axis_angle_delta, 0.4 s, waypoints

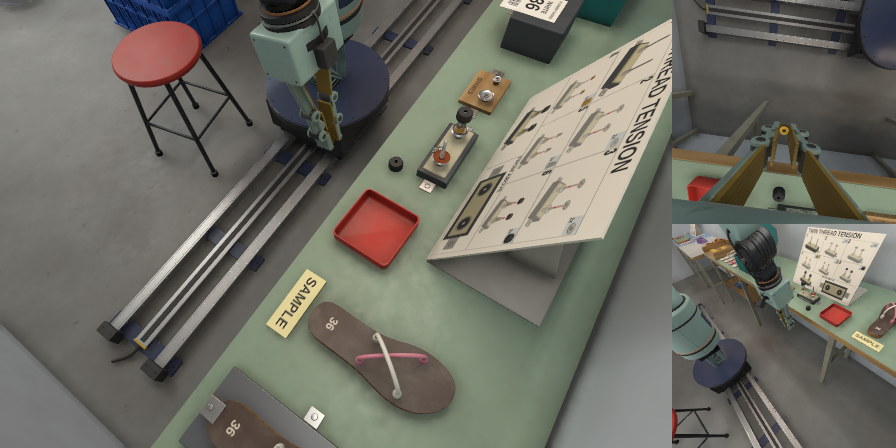R 448 -553 771, 18 -2 -98, 1 100 -2, 17. Camera 792 -947 1381, -31 34 -89, 82 56 -7

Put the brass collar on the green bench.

position: 4.3 3.4 7.8; rotation: 0.92 0.35 0.18 0.9; gripper: 0.7
